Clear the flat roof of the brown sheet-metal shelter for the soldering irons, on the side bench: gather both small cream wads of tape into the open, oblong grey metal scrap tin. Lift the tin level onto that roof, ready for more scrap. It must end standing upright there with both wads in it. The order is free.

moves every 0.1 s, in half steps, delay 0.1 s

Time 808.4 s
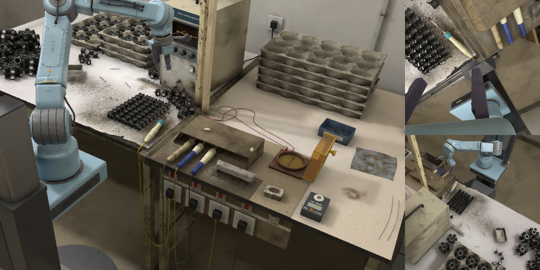C534 R481681617517599498562488422072e391629616

hold
R509512498500504497500
R522532493505510493500
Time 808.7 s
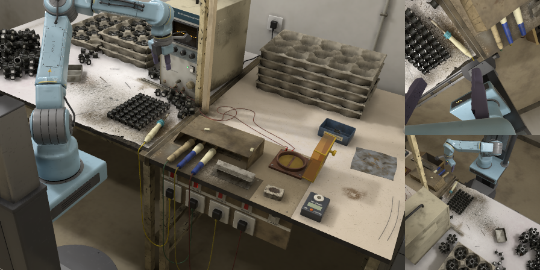C534 R482683617518598499560488421072e391630617

R534548488507518489500
R540556484509524485493
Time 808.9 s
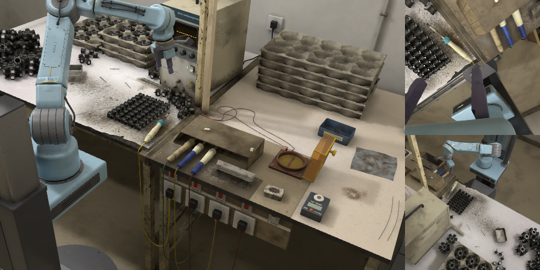C534 R486689615523597500553488416070e393633620

R543558484509528483500
R542552485509528483491
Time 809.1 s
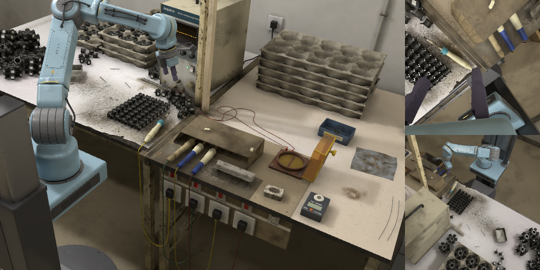C534 R490694614527596501545488412065e395639625

R540550486509528483500
R537548486511528481488
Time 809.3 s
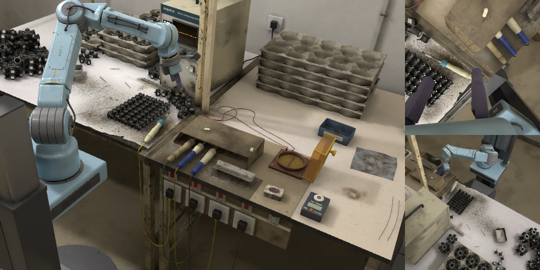C534 R494699613533594501534489407057e398645629

R537548486511526481500
R539548485509526483486
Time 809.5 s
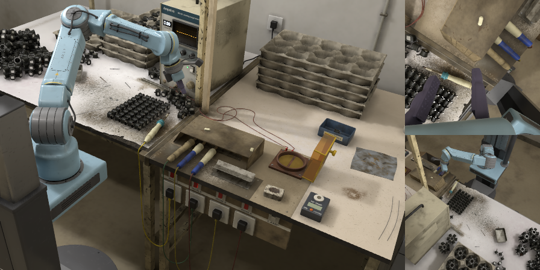C534 R498704611540592501524490403047e400651633

R542550485509528483500
R542550482509528483487
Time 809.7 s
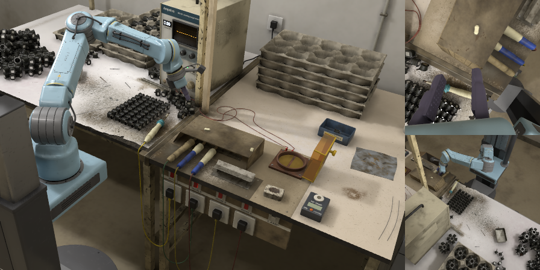C534 R504711609547588499510493401034e403659636

R545550483510526484500
R546552481510524484500
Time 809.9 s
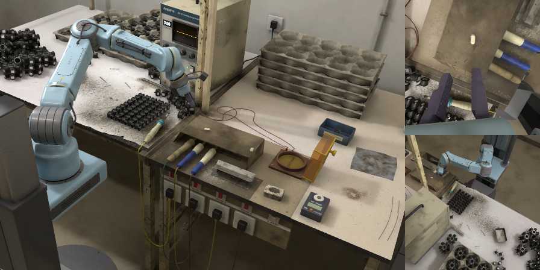C534 R509717607552585498500497400027e407666639

R543546484506518488500
R536536487504510492500
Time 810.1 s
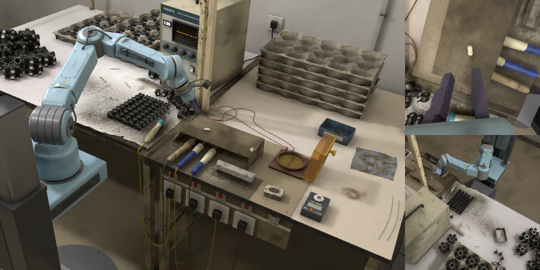C534 R513721606555584496494499400027e411673640

R523522490502504496500
hold
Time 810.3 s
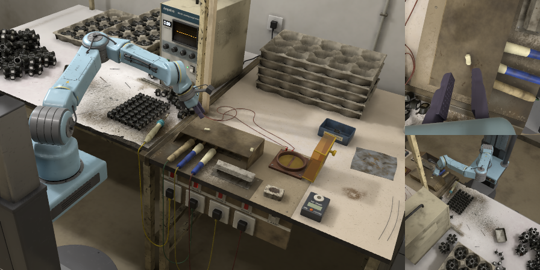C534 R516724604556583496492500400027e413676640

hold
hold
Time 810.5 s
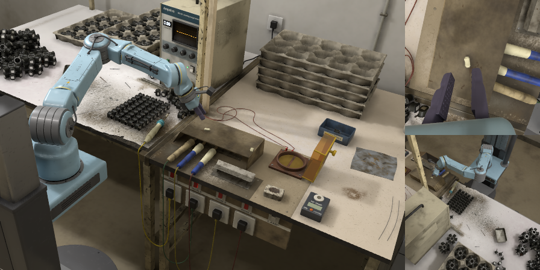C534 R516724604556583496493500400027e413676640

R503504500
R511524501500502500500
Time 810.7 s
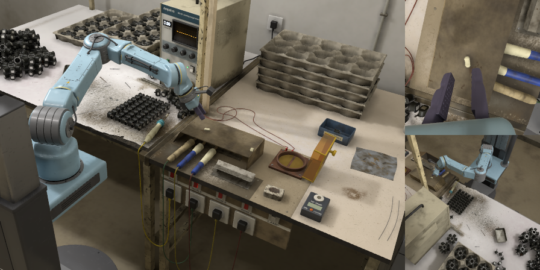C534 R516724604556583496493500400027e414676641

R518546501
R520554502500502500500e519548505
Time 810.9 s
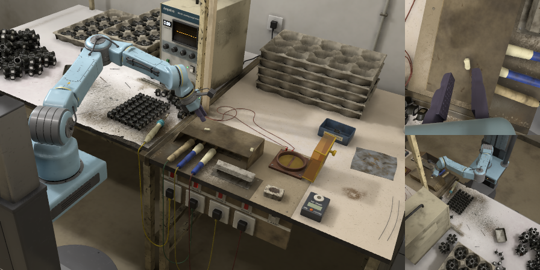C534 R518729605556583495492500400027e416680641

R518550504500502500500e518548504
R515540503e512538503
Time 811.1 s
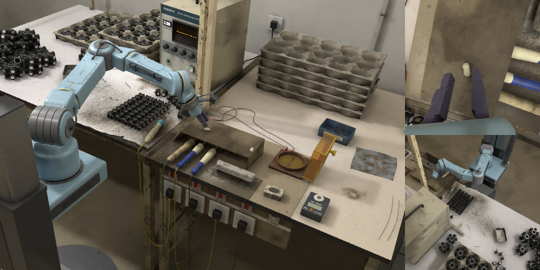C534 R520735605556583495491500400027e418686641

R510528503
R504514502
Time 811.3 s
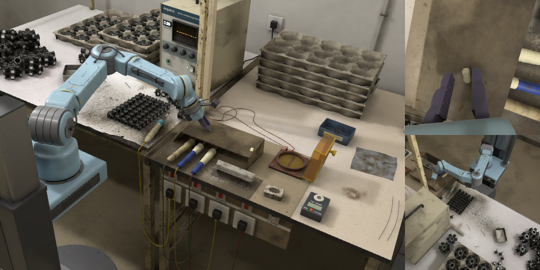C534 R521738605556583495491500400027e419688641

hold
hold
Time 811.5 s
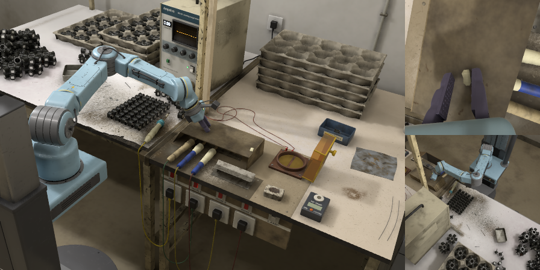C534 R521739605556583495491500400027e419689641

R500500500500500500473
hold
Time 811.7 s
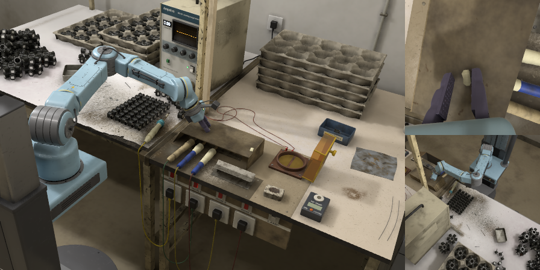C534 R521739605556583495491500400022e419689641

hold
hold
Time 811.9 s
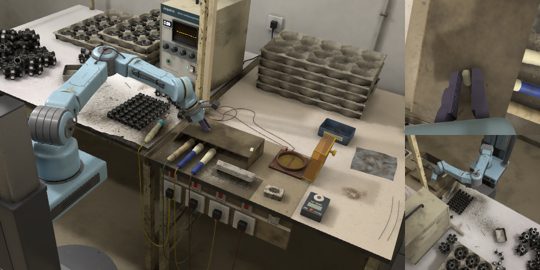C534 R521739605556583495491500400011e419689641

hold
hold
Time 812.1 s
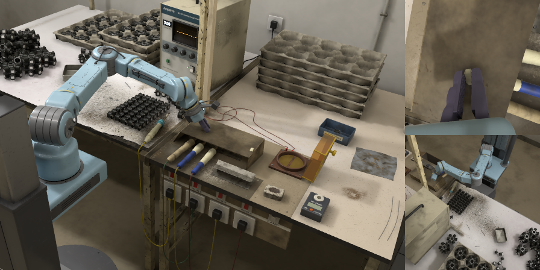C534 R521739605556583495491500400011e419689641

hold
hold
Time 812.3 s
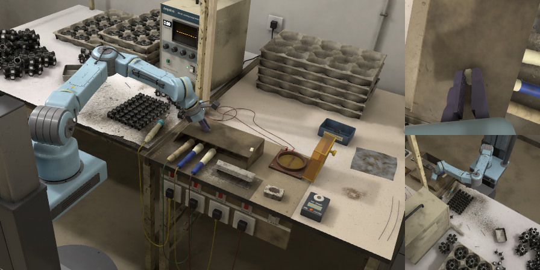C534 R521739605556583495491500400010e419689641

R487480510
R472464522
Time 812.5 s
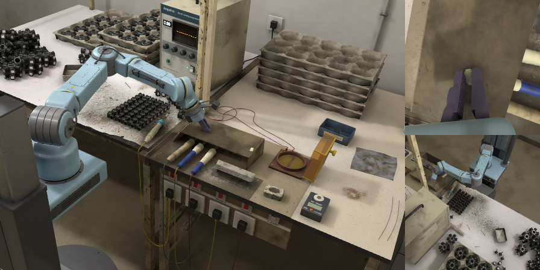C534 R520737606556583495491500400010e418688642

R448462544500494500500
R429474558498486501500
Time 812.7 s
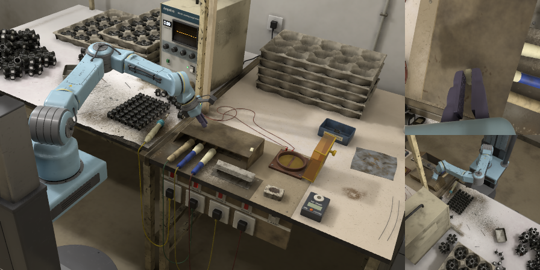C534 R513732612556583497494500400010e411684643

R418484567500480500500e405486508
R415494569500478500500e404494504
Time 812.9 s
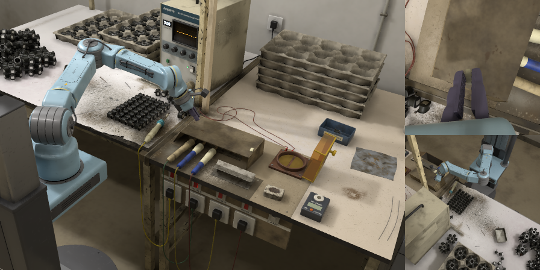C534 R506731618556583500500500400010e400682644

R416502571498476501500e402498501
R414504572500474500500
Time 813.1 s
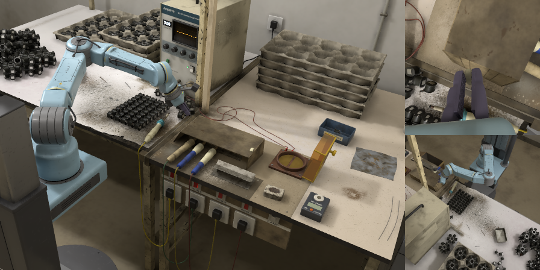C534 R496731626556583505509499400010e390682644

R413504571501472502500
R413504571501472502500
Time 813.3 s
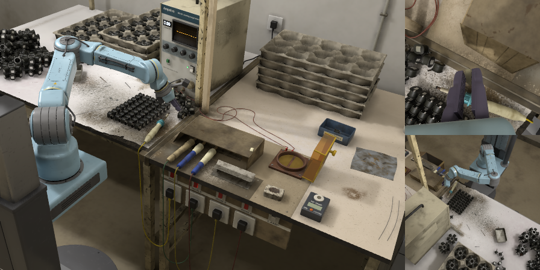C534 R484731635554583512522500403010e379681643

R413502573500470500500
R414502572498468501500e418500480
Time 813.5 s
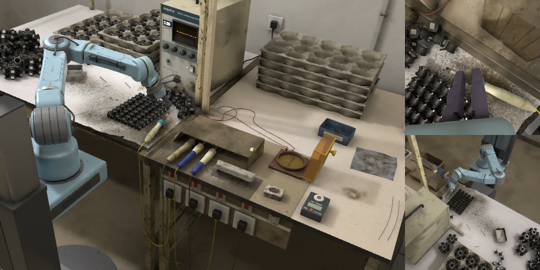C534 R477732641553583517531500405010e369680640

R413504571498468501500
R413504571500468500500
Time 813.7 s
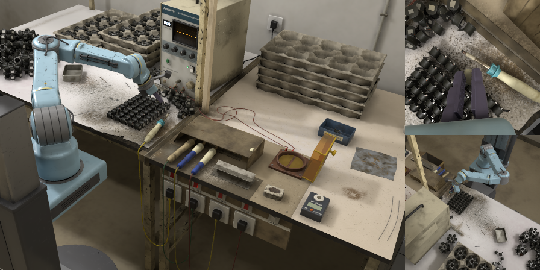C534 R468732649550583523542499409010e361681638

R411504572501466502500
R413504573501464502500
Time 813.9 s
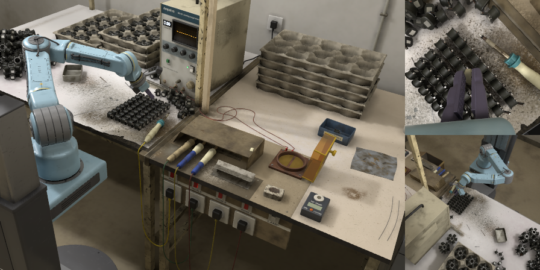C534 R455732659546583531556500417010e353680635

R413504573500464500500e445498472
R411502572500466500500e448502472
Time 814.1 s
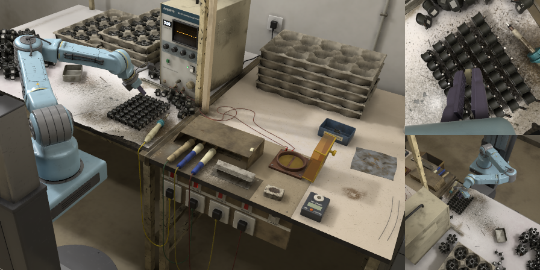C534 R448733665543583535565499424010e347679632

R412502569500466500500e453498473
R413502571500466500500e464498477
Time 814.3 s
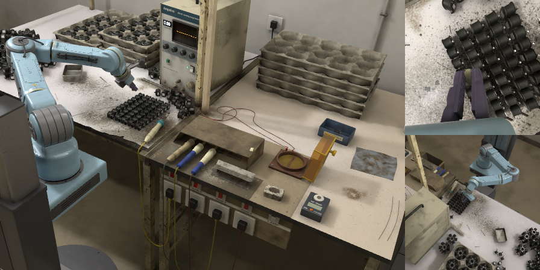C534 R438733673538583540574499432010e342679629

R411504572498464501500e468498479
R410504570498464501500e472500481
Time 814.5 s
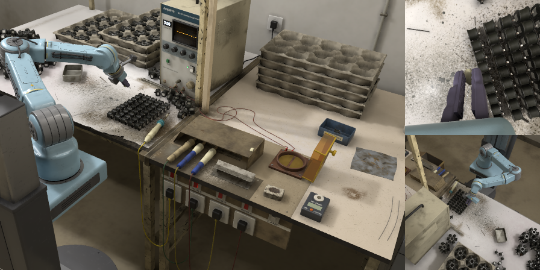C534 R428733681532584545582499443010e338679626

R410504570501466502500e476498483
R412504569501468502500e478500484
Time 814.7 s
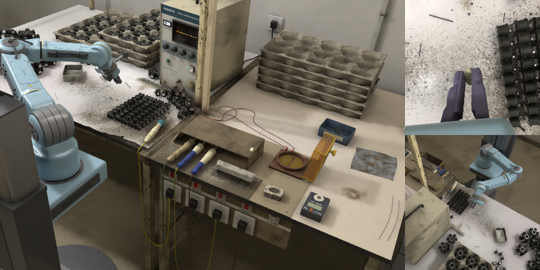C534 R418734688526584548589499454010e335679624

R410502570500466500500e483502488
R410504570500466500500e488502491
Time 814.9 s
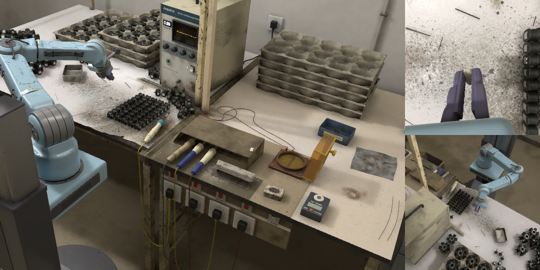C534 R408734696519584551594499466010e333680623

R412504569501468502500e491508495
R412502569501470502500e498508501
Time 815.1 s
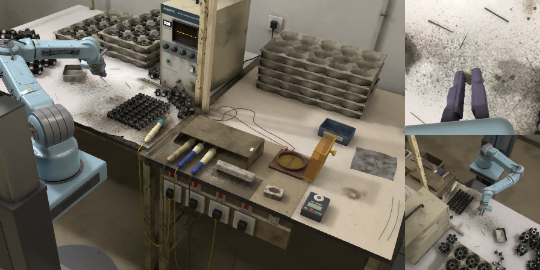C534 R396735705511584554598500480010e332680622

R410504570500472500500e498512501
R410506570500472500500e505512506
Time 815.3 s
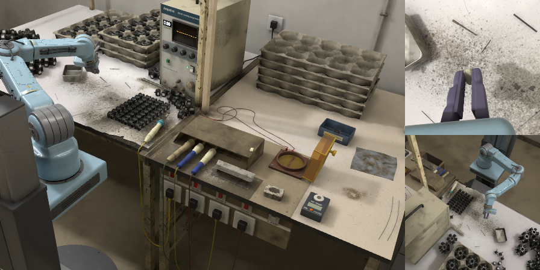C534 R386735713506584554600499491010e332682623

R413512568500474500500e509520511
R417514565501476502500e512528516
